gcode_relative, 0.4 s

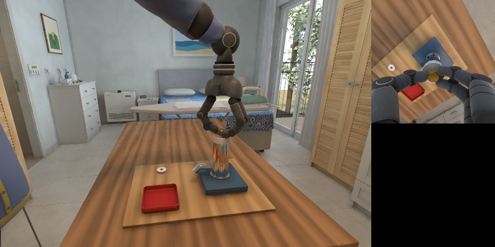R 836 89 997, 0 0 -100, 81 -59 0, 16, tips 0 -22 159, 15 17 160, -15 16 160. Base. Camera 699 -468 1197, 5 96 -28, 100 -5 -1

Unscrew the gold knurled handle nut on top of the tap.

G91 G1 X0.2 Y-0.3 Z0.2 A-0.3 B0.0 C-23.3 S24.4
M100 (thumb) 0.0 -7.5 1.2
M100 (index) 0.0 7.0 1.1
M100 (middle) 0.0 6.9 1.1
